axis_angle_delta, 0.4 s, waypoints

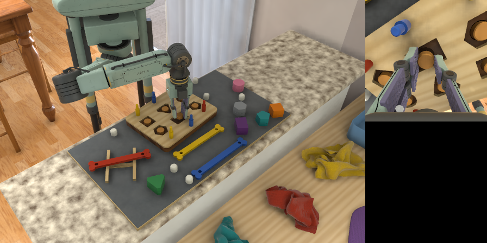R 526 181 71, -1 0 -100, 2 -100 0, 24. Base. Camera 1500 -88 954, -71 20 -68, 28 96 0

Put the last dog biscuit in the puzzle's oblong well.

position: 0.1 0.0 -1.2; rotation: 0.31 -0.55 0.77 0.1; gripper: 2.1
base: 0.0 0.0 0.0
